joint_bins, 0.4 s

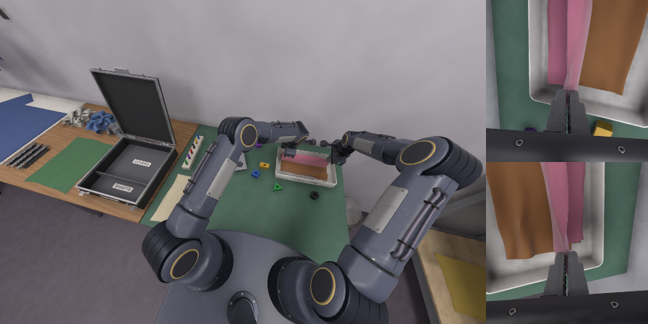R joints 11 53 1 74 -27 36 -86, 640 -297 895, 30 1 -96, 95 3 30, 3. L joints -23 75 10 54 -46 53 -37, 632 -80 895, 29 1 -96, -96 -3 -29, 2. Torso joints 573. Base. Head 14 54. Camera 45 16 1576, 56 14 -81, 24 -97 0

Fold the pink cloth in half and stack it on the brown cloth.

129 127 123 146 124 110 133 10 127 127 125 148 120 114 144 0 128 128 128 128 128 128
